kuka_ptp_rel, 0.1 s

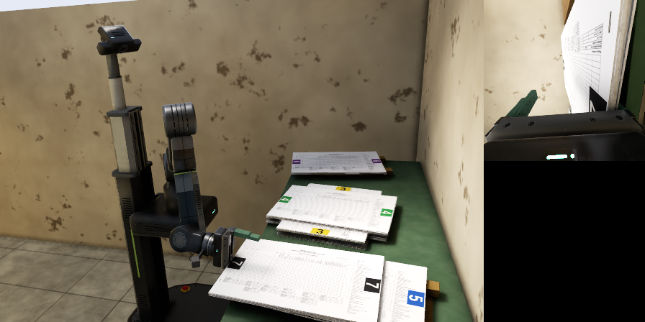R joints 60 59 99 -60 -72 -71, 492 -458 923, 99 -9 -11, -11 1 -99, 110. Torso joints 433. Base. Camera 778 -1440 1562, -28 90 -33, 96 28 -6

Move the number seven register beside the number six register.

PTP_REL {A1 0.02, A2 0.22, A3 -0.06, A4 0.13, A5 -0.56, A6 -0.21}
GRIP(70.0)
